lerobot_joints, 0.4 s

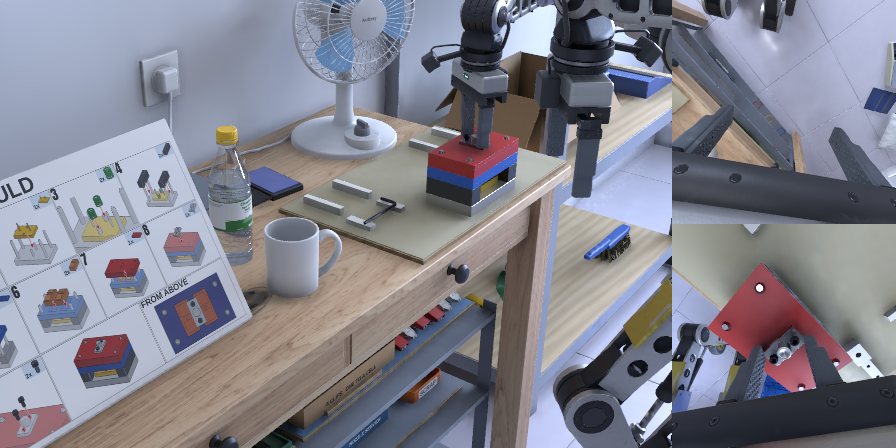R joints 93 70 -93 125 -89 90 37, 352 -272 123, 0 0 -100, 30 -95 0, 46. L joints -24 131 46 119 129 -84 52, 339 220 282, 0 0 -100, 0 100 0, 110. Torso joints 333. Base. Camera 668 1279 754, -5 -89 -46, -100 5 0
{"right_j1.pos": 93.4, "right_j2.pos": 70.4, "right_j3.pos": -92.7, "right_j4.pos": 125.0, "right_j5.pos": -88.7, "right_j6.pos": 89.6, "right_j7.pos": 37.1, "right_grip.pos": 41, "left_j1.pos": -24.4, "left_j2.pos": 131.4, "left_j3.pos": 46.3, "left_j4.pos": 118.9, "left_j5.pos": 129.1, "left_j6.pos": -83.7, "left_j7.pos": 51.8, "left_grip.pos": 100, "t1.pos": 332.9, "forward.pos": 0.0, "left.pos": 0.0, "turn_left.pos": 0.0}

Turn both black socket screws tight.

{"right_j1.pos": 94.4, "right_j2.pos": 70.3, "right_j3.pos": -93.5, "right_j4.pos": 125.0, "right_j5.pos": -88.4, "right_j6.pos": 89.6, "right_j7.pos": -10.0, "right_grip.pos": 41, "left_j1.pos": -24.3, "left_j2.pos": 131.4, "left_j3.pos": 46.4, "left_j4.pos": 118.7, "left_j5.pos": 129.3, "left_j6.pos": -83.9, "left_j7.pos": 51.8, "left_grip.pos": 100, "t1.pos": 331.5, "forward.pos": -0.1, "left.pos": 0.1, "turn_left.pos": 0.0}
